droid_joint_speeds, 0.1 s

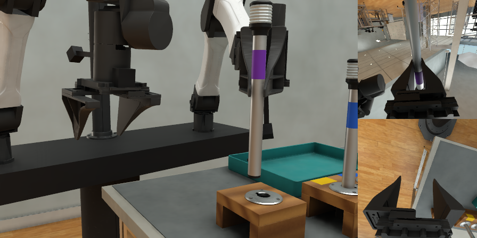R joints 19 21 84 79 91 19, 350 -188 139, -5 -3 -100, 0 100 -3, 75. L joints 27 32 94 -34 63 -1, 575 -46 215, 59 -81 -3, 81 59 0, 18. Camera 918 -444 260, -79 59 -16, 60 80 0

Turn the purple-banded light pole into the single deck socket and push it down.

[0.00, 0.00, 0.00, 0.00, 0.00, 0.00, 0.00, -0.02, 0.03, 0.00, -0.06, 0.00, -0.01, 0.90]
